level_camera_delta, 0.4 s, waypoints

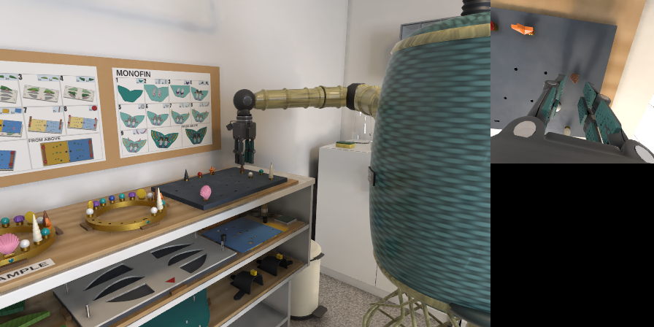R -5 252 1230, -1 100 0, 79 1 61, 34. Base. Camera 1162, 0 21 98, 100 0 0

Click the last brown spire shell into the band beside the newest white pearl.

R501541500 B500500500
